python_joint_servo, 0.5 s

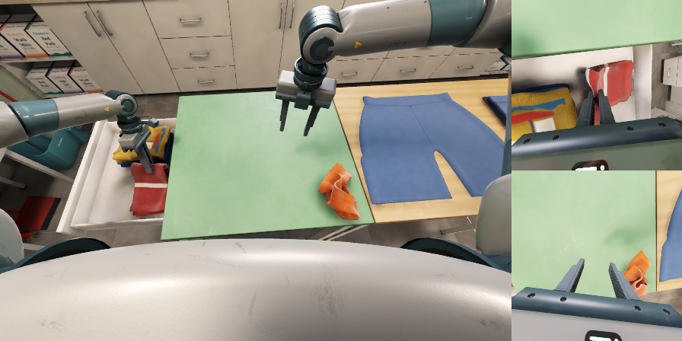R joints 96 33 -101 121 -90 81 -77, 495 -114 998, 0 0 -100, -26 -97 0, 60. L joints 69 55 -100 88 -87 82 -54, 475 414 776, -42 -2 -91, -91 -6 42, 10. Torso joints 763. Base. Head 0 63. Camera 119 1 1467, 45 0 -89, 0 -100 0
right.servo_j([1.680, 0.577, -1.766, 2.119, -1.565, 1.406, -1.349])
right.gripper.move(0.060)
left.servo_j([1.205, 0.957, -1.748, 1.530, -1.512, 1.431, -0.945])
left.gripper.move(0.010)
torso.move(0.763)
base.move(0.000, 0.000, 0.000)
head.move(-0.001, 1.101)

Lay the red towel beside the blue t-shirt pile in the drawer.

left.servo_j([1.177, 0.991, -1.749, 1.599, -1.616, 1.310, -0.892])
left.gripper.move(0.007)
